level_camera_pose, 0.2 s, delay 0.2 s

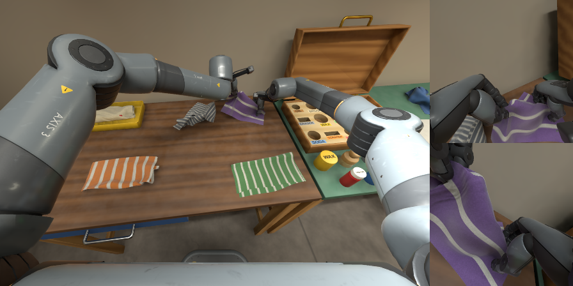R 209 547 639, -10 100 0, -3 0 100, 34, tips 17 21 124, 26 71 124, 6 71 125, -15 71 121. L 87 434 619, 34 94 9, 11 6 -99, 0, tips 16 -35 124, 24 -51 125, 6 -51 125, -13 -48 121. Base. Head 0 52. Camera 1416, 0 79 62, 100 0 0
R552637410490600500497500600034t500500500i500500500m500500500r500500500 L522608405534594509511506401000t500500500i500500500m500500500r500500500 B500500500 E500500

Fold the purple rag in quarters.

R552637410490600500497500600020t500508500i500494500m500492500r500492500 Lt504468485i498518491m500509495r499499500 E501500
